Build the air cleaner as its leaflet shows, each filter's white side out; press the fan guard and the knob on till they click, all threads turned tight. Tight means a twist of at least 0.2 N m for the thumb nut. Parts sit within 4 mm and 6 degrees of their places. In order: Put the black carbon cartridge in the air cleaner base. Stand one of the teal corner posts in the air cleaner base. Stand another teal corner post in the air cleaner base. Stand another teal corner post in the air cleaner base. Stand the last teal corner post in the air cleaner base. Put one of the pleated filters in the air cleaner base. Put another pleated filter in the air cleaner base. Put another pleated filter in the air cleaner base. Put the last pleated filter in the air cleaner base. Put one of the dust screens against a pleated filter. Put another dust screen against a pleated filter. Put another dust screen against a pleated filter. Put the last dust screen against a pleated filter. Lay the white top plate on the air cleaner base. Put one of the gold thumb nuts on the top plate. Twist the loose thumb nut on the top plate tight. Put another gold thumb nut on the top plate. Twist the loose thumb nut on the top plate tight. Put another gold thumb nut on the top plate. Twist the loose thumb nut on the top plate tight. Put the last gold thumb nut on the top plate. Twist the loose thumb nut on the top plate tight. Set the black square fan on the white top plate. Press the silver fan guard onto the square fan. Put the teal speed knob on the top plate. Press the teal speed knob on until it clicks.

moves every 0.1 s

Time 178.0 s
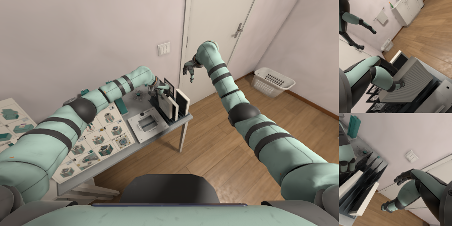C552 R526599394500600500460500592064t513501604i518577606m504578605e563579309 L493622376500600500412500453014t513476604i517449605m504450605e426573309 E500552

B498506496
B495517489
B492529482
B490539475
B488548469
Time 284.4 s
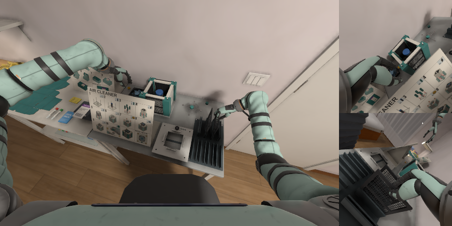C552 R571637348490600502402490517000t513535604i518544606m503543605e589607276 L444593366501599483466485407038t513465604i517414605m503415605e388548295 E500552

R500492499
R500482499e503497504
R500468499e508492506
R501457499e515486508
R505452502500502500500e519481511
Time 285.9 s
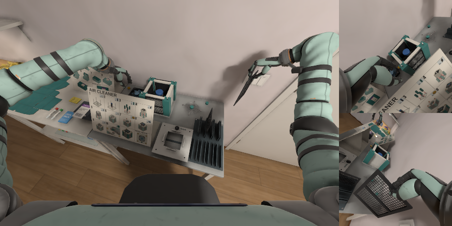C552 R600583372492599506426490567000t513535603i518544606m503543605e606575293 L444593366501599483466485407038t513465604i517414605m503415605e388548295 E500552

R512486509501508499500
R506493503
hold
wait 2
R499498499
B500500501
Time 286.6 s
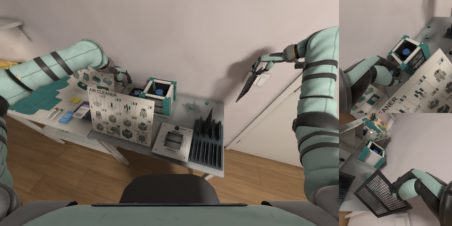C552 R603580374493599507430490570000t513535603i518544606m503543605e606572295 L444593366501599483466485407038t513465604i517414605m503415605e388548295 E500552

B500500507
B499501519
B498501532
B498501544
B498502555
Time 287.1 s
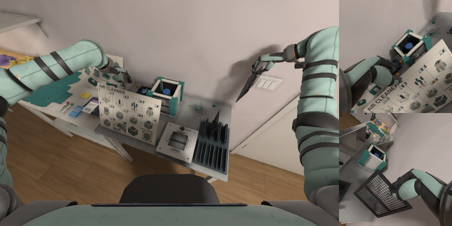C552 R602581374493599507430490570000t513535603i518544606m503543605e604572296 L444593366500599483466485407038t513465604i517414605m503415605e386548292 E500552

B497503564
B497502570
B497502573
B497503573
B497503571
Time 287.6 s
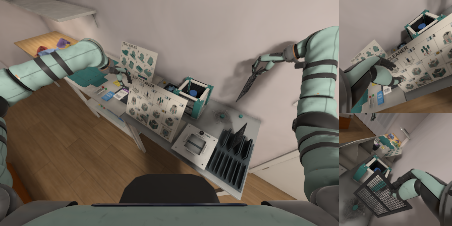C552 R602580374493600507430490570000t513535603i518544606m503543605e604572297 L444593366501599483466485407038t513465604i517414605m503415605e386548291 E500552

B497502567
B497502560
B498502551
B498501539
B499501526
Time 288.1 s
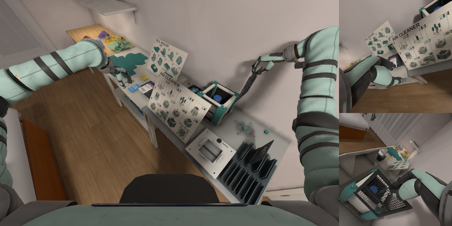C552 R603580374493600507430490570000t513535603i518544606m503543605e606572295 L444593366501599483466485407038t513465604i517414605m503415605e389548295 E500552

B500500513
hold
hold
hold
hold
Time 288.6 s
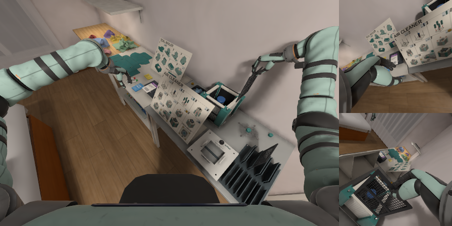C552 R602581374493599507430490570000t513535603i518544606m503543605e605572294 L444593366501599483466485407038t513465604i517414605m503415605e388548295 E500552

hold
hold
hold
hold
R500505498
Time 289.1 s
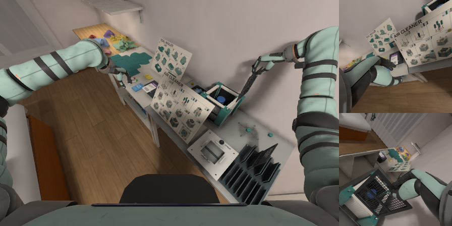C552 R602580374493599507430490570000t513535603i518544606m503543605e606572295 L444593366501599483466485407038t513465604i517414605m503415605e388548295 E500552

R499512497
R499517497
R499521497500501500500
R499516497
R500508498
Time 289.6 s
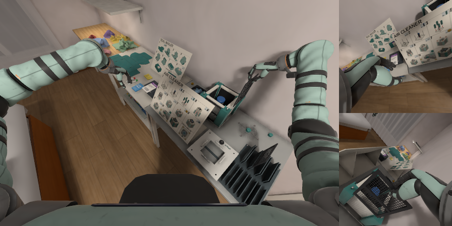C552 R602590373493600507430490571000t513535603i518544606m503543605e605578292 L444593366501599483466485407038t513465604i517414605m503415605e388548295 E500552

R500502499
hold
R499498498
R499498498
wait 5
R499498498
hold
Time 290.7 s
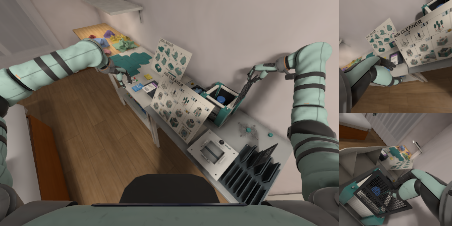C552 R602591373493600507430490571000t513535603i518544606m503543605e605578292 L444593366501599483466485407038t513465604i517414605m503415605e388548295 E500552

hold
hold
R499499499501500501500
R500501499
R501504498502500502500
R501506498503500502500
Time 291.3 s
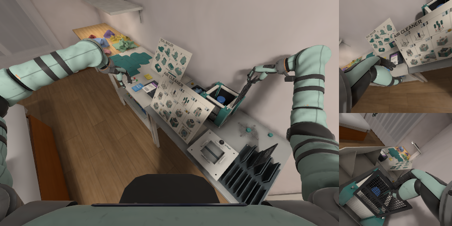C552 R603592373491599509431487571000t513535603i518544606m503543605e605580291 L444593366501599483466485407038t513465604i517414605m503415605e388548295 E500552

R500505498503500502500
R500503498
hold
hold
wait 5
R499499498
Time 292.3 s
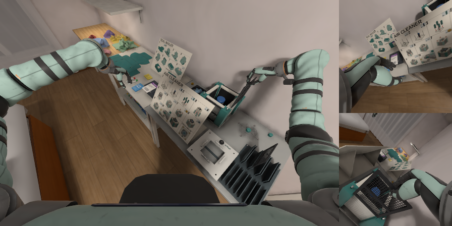C552 R603594373489599511431484571000t513535603i518544606m503543605e605582290 L444593366501599483466485407038t513465604i517414605m503415605e388548295 E500552

R500500499
R500502499
R500504499
R500504499
R500503498
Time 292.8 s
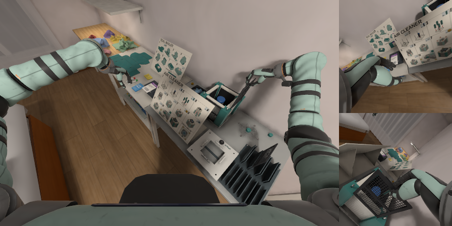C552 R603597373489599511431484570000t513535603i518544606m503543605e605582289 L444593366501599483466485407038t513465604i517414605m503415605e388548295 E500552

R499502498
hold
hold
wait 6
R500501499
R500503499501501500500
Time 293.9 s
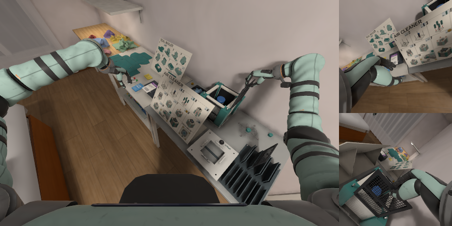C552 R603598373489599511431484571000t513535603i518544606m503543605e604583289 L444593366501599483466485407038t513465604i517414605m503415605e388548295 E500552

R499507498
R499512498
R499518499
R500524499
R500530498
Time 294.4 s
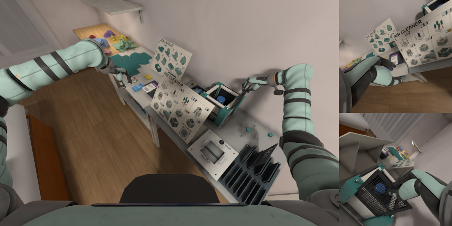C552 R603607373489599512431484571000t513535603i518544606m503543605e603587287 L444593366501599483466485407038t513465604i517414605m503415605e388548295 E500552

R499533498
R500534498
R499533499
R499528499
R500522498
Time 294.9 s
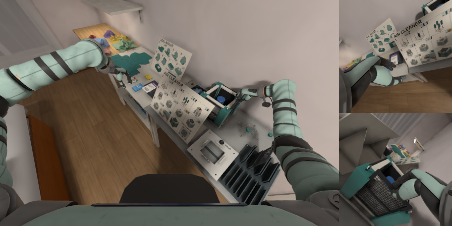C552 R603627373489599512431484571000t513535603i518544606m503543605e599592286 L444593366501599483466485407038t513465604i517414605m503415605e388548295 E500552

R500513498
R500505498
R500501498
hold
R499498499
hold
Rt501500500i500504500m500505500
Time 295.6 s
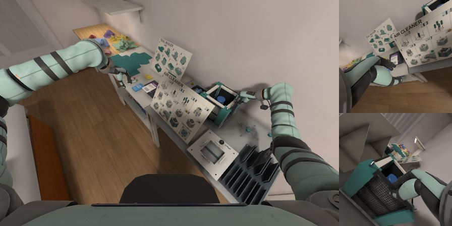C552 R603630373489599512431484571000t513535603i518544606m503543605e599593286 L444593366501599483466485407038t513465604i517414605m503415605e388548295 E500552

Ri500505501
Ri499506501m500505500
Rt501500500i499511502m500509502
Ri500511502m500509503
Ri501511501m500509502
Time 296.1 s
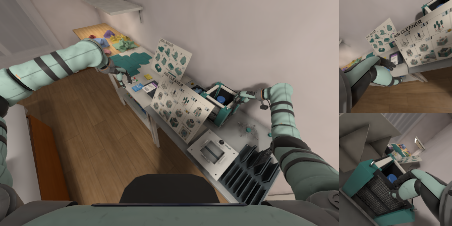C552 R603630373489599512431484571008t514535604i518557608m503554607e599593286 L444593366501599483466485407038t513465604i517414605m503415605e388548295 E500552

Rt499500500i501511501m500508502
Ri501511500m500508501
Rt499501500i501511500m500508501
Rm500507500
Rm500507500
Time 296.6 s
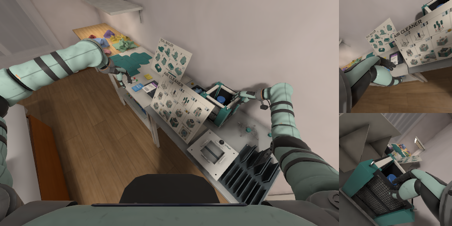C552 R603630373489599512431484571021t513535604i519571608m503566609e599593286 L444593366501599483466485407038t513465604i517414605m503415605e388548295 E500552

Ri501506499m500507499
Rt501500500i501506499m500507499
Rm500507499
R500500499i500506499m500508499
R500502499t501500500i500506499m500508499
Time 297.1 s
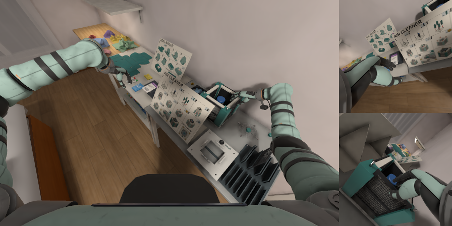C552 R603631373489599512431484571030t514535604i520576608m503578608e598593286 L444593366501599483466485407038t513465604i517414605m503415605e388548295 E500552

R499504499t500501500i500506499
R499507498i501505498
R499508498t499501499
R500508498
R500505499i500503499
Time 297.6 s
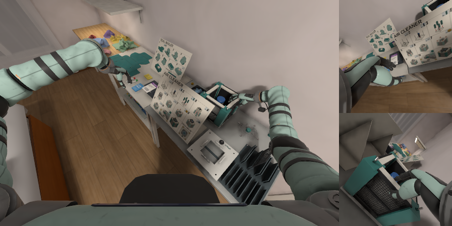C552 R603635373489599512431484571034t513535604i520580607m503583607e598594286 L444593366501599483466485407038t513465604i517414605m503415605e388548295 E500552

R500502499
R500500498i500505499
R501497496
R502488495i500505499
R502480496i499503499m500501499e501500499
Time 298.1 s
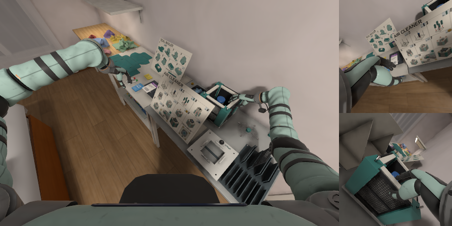C552 R604634372489599512432484571036t513535603i520585606m503583607e598594285 L444593366501599483466485407038t513465604i517414605m503415605e388548295 E500552

R501480498i498502499
R500483499i498500500m500502499
R499489499
Rm500501499
hold
Ri500501500
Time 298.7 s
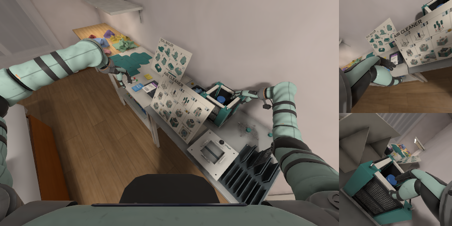C552 R604628372489599512431484571037t513535603i518586605m503585605e599594285 L444593366501599483466485407038t513465604i517414605m503415605e388548295 E500552

R500497498t500489501i500499500m500498500
R500494497i500493500m500492500
R500490495i500491500m500488500
R502487486i500493499m500488500
R505487475i500492499m500488500
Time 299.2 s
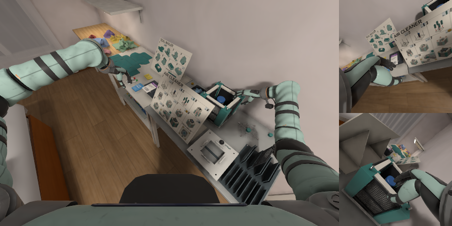C552 R604625370489599512431484571038t513525604i518577606m503575605e600595282 L444593366501599483466485407038t513465604i517414605m503415605e388548295 E500552

R508491463499500500500i500490499m500488500
R510496453i500489500m500488500
R512499448499499500500i500488500m500488500
R512502447i500488500m500495500e511512456
R511502446498499500500t500497500i500495500m500495500e509510456
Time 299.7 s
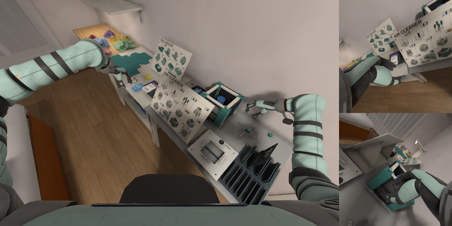C552 R609623348491599511431485571022t513524604i518561605m503557605e608603260 L444593366501599483466485407038t513465604i517414605m503415605e388548295 E500552

R511502446498499500500i500495500e509506455
R511502446498499500500t500503499i500498499m500498499e508503454
R512502446t500501500i500498500m500499500e505500454
R512503446499499500500t500502500i500498500m500499500e503499454
R511503448498499499500t500508498i499493499m500496499e500498456
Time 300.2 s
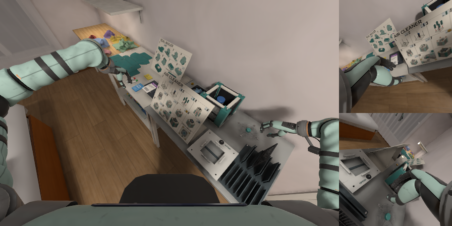C552 R616625319492599510430487571017t513524604i518555605m503554605e611605234 L444593366501599483466485407038t513465604i517414605m503415605e388548295 E500552

R509505455t499500500i500499500m500499500
R507507464499499500500m500502500
R505507476
R502505487t500498501
R501503495i500501500
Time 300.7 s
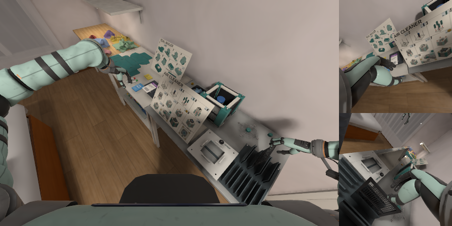C552 R620628300493599508429489570016t512525604i518553605m503554605e609605220 L444593367501599483466485407038t513465604i517414605m503415605e388548296 E500552

R500500498
hold
hold
hold
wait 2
R500502500499499500500
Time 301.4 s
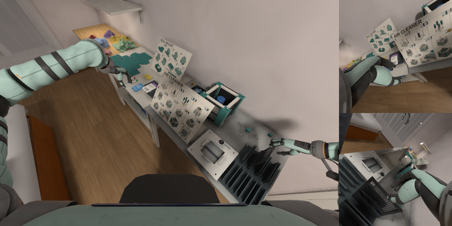C552 R620629299493599508429489570017t512524604i518554605m503555605e609605220 L444593367501599483466485407038t513465604i517414605m503415605e388548296 E500552

R500507500
R499512500
R499516500e490509505
R499513499e491508505
R499508499e495505503
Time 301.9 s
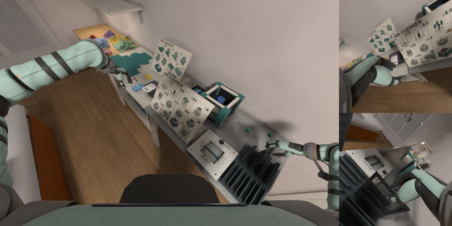C552 R620636299492599507429490569017t512524604i518554605m503555605e605608222 L444593367501599483466485407038t513465604i517414605m503415605e388548295 E500552

Re498502502
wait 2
R500499499
Rt500503500i500498500m500498500
Rt500505500i500496500m500496500
Rt500505500i500496500m500496500
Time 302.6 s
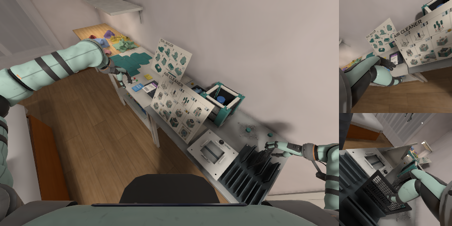C552 R620637300493599507429490569013t513526605i518552605m503553605e605608222 L444593367501599483466485407038t513465604i517414605m503415605e388548296 E500552

Rt500505500i500496500m500495500
Rt500505500i500496500m500495500
Rt500505500i500496500m500495500
Rt500505500i500495500m500495500
Rt500505500i500495500m500495500
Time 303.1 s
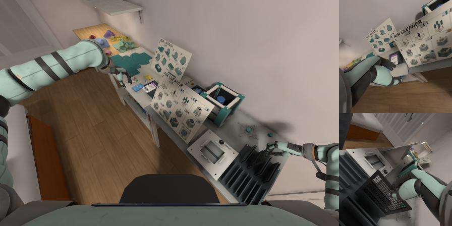C552 R620637300493599507429490569001t513533605i518547605m503546605e605608222 L444593367501599483466485407038t513465604i517414605m503415605e388548296 E500552

Rt500504498i500498499m500499499
Rt501512495i499494497m501498498
Rt502519491i499489494m501496496
Rt502519491i499488494m501494497
hold
Ri498488495
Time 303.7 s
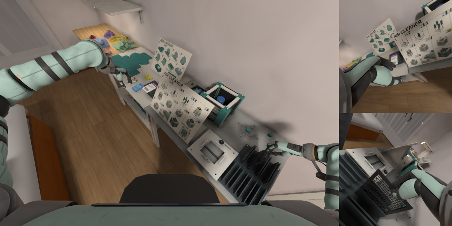C552 R620637299493599507429490570000t513536604i518545605m504544604e605608222 L444593367501599483466485407038t513465604i517414605m503415605e388548296 E500552

Rt502517493
hold
hold
Rt503517492
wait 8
R499492499
R499483499
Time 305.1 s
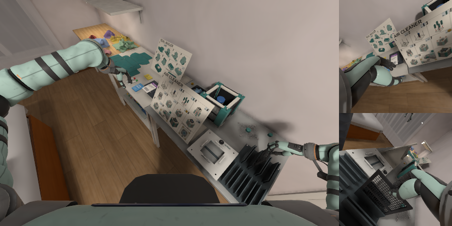C552 R620635299493600507429490570000t513536604i517545605m504544605e605608222 L444593367501599483466485407038t513465604i517414605m503415605e388548296 E500552

R500471499
R500460500e520483497
R499455505e522480502
R498455512e523478510
R496460524e522480521
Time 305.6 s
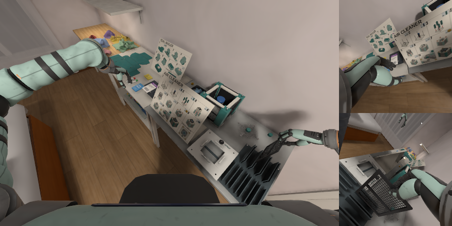C552 R620616303493600507429490569000t513536604i516545605m504544605e616598223 L444593367501599484466485407038t513465604i517414605m503415605e388548296 E500552

R494467534e519483532
R493471542e515485540
R492473546500501500500e511485544
R491475547e508485546
R491474547501501500500e505484547
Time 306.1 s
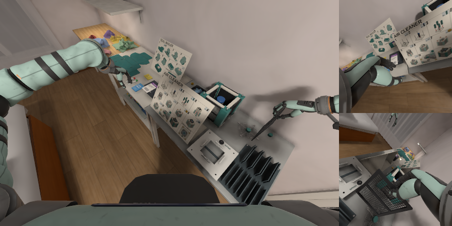C552 R616601325493600505429491570000t513536604i516545605m504544605e624588244 L444593367500599483466485407038t513465604i517414605m503415605e388548295 E500552

R492474546e501483547
R492474546e496482548
R492474547e492482549
R491475547502501500500
R491476544
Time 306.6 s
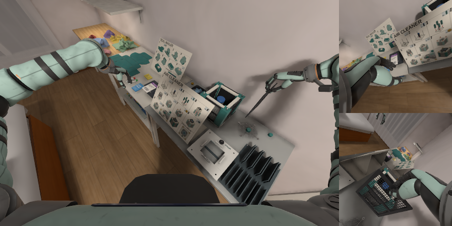C552 R612586354492599506430490571000t513536604i516545605m504544605e622577271 L444593366500599483466485407038t513465604i517414605m503415605e388548295 E500552

R492478538501501499500
R494484527501501499500
R496490515
R498495506
hold
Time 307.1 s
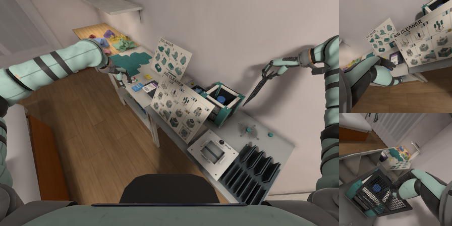C552 R610580365492600506430490571000t513536604i516545605m504544605e617570283 L444592366501599483466485407038t513465604i517414605m503415605e388548295 E500552

hold
hold
hold
hold
B502502500
B509508500
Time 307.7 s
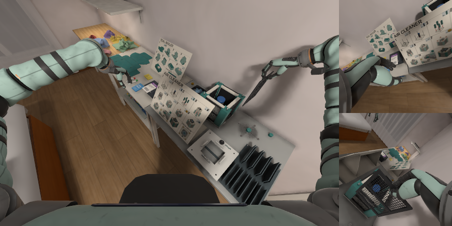C552 R610580365492599507430490571000t513536604i516545605m504544605e617570284 L444592366500599484466485407038t513465604i517414605m503415605e388548295 E500552

B519516500
B529523500
B537530499
B543535499
R497499503 B546538499
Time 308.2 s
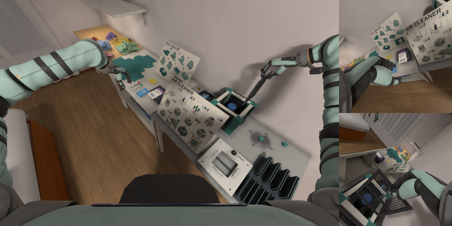C552 R610580366493600507430490571000t513536604i516545605m504544605e619570282 L443593367501599483466485407038t513465604i517414605m503415605e390548292 E500552

B547539500
B546538500
B543535499
B537530499
B529524500
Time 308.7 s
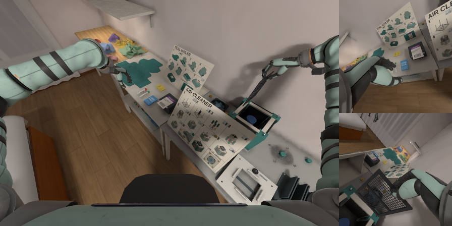C552 R610580364493600506430490571000t513536604i516545605m504544605e620570280 L444593365501599483466485407038t513465604i517414605m503415605e390548292 E500552

B520516500
B510508500
hold
hold
hold
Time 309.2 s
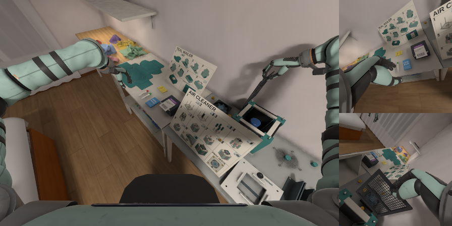C552 R610580364493599507430490571000t513536604i516545605m504544605e617570283 L444592366500599484466485407038t513465604i517414605m503415605e387548295 E500552

hold
hold
hold
hold
hold
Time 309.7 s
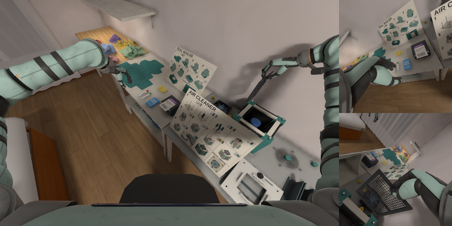C552 R610580365493600507430490571000t513536604i516545605m504544605e617570283 L444593366501599483466484407038t513465604i517414605m503415605e389548294 E500552

hold
R500504496
R498512497
R497518497
R497521497
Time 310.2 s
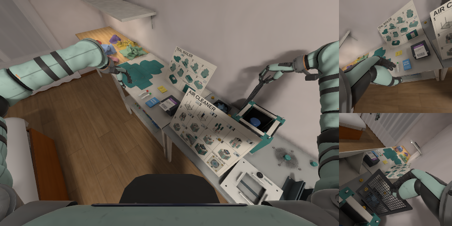C552 R610587364493600507430490571000t513536604i516545605m504544605e617573282 L444593366501599483466485407038t513465604i517414605m503415605e388548295 E500552

R498516497
R499508498
R499502498
hold
hold
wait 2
